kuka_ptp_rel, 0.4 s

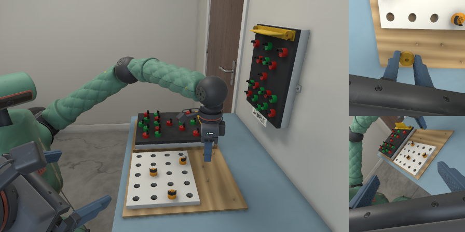R joints 64 101 -24 104 153 -77 -15, 492 -567 310, 43 81 -40, 73 -57 -37, 110. L joints 125 -5 -106 61 -51 91 49, 786 -272 143, 0 0 -100, 21 98 0, 26. Torso joints 270. Base. Camera 617 -887 561, 9 91 -41, 99 -10 1

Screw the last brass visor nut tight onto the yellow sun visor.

R: PTP_REL {A1 0.08, A2 0.14, A3 -0.23, A4 -0.05, A5 0.16, A6 0.01, A7 -0.21}
L: PTP_REL {A1 1.92, A2 7.64, A3 -2.96, A4 7.45, A5 0.68, A6 -2.09, A7 14.44}
L: GRIP(19.6)
SET_base({forward 0.0, left -0.1, turn_left -0.04})
